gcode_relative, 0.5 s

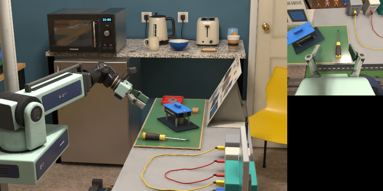R 420 439 170, 82 1 -57, 2 -100 0, 80. Base. Camera 763 -1479 779, -17 94 -28, 98 17 -2

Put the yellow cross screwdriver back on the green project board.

M2
